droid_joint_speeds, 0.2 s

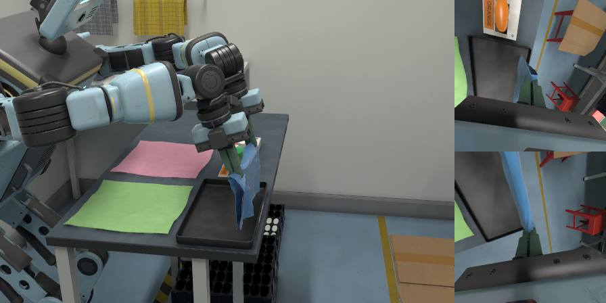R joints 141 39 -99 82 -90 79 -47, 661 -253 156, 32 0 -95, 95 0 32, 2. L joints 134 -7 -89 48 83 -86 -34, 663 -53 150, 31 0 -95, 95 1 31, 2. Torso joints 299. Base. Camera 843 -1302 642, -17 91 -38, 98 18 -2

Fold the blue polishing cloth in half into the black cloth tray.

[-0.08, 0.07, -0.01, 0.12, -0.10, -0.14, 0.09, 1.00, -0.07, 0.07, -0.03, 0.18, -0.07, 0.07, 0.12, 1.00, 0.000, 0.000, 0.000, 0.00]
